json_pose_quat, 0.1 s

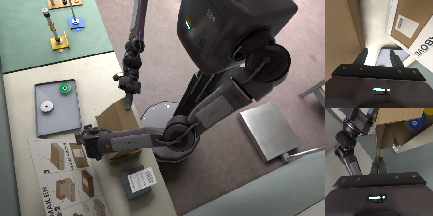R 374 10 1008, 46 85 -26, -54 4 -84, 2. L 571 11 884, 9 -42 -91, 99 -8 14, 65. Base. Camera 519 358 1819, -31 -32 -90, -88 45 15
{"right": {"position": [0.374, 0.010, 1.008], "rotation": [0.609, -0.693, 0.385, 0.008], "gripper": 0.002}, "left": {"position": [0.571, 0.011, 0.884], "rotation": [0.190, 0.726, 0.652, -0.107], "gripper": 0.065}, "base": [0.000, 0.000, 0.000]}

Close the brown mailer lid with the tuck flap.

{"right": {"position": [0.366, 0.011, 0.996], "rotation": [0.636, -0.693, 0.333, -0.058], "gripper": 0.000}, "left": {"position": [0.568, 0.011, 0.866], "rotation": [0.190, 0.727, 0.651, -0.107]}}
